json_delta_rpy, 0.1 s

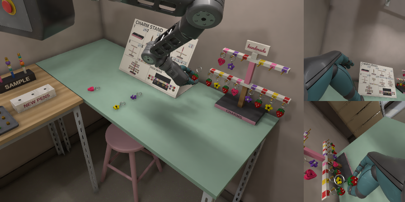R 352 -497 158, 78 -45 -44, -62 -64 -45, 15, tips 15 27 124, 15 68 125, 7 45 62, -11 43 56. L 242 254 328, 15 -84 -52, -92 7 -38, 96, tips 15 12 123, 21 -106 124, 4 -106 125, -13 -107 122. Base. Camera -551 -703 724, 72 33 -61, 41 -91 0

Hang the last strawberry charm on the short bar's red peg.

{"right": {"position": {"x": 0.1, "y": -22.8, "z": 8.1}, "rotation": {"roll": -1.8, "pitch": -2.7, "yaw": 1.6}, "grip": 0.00}}
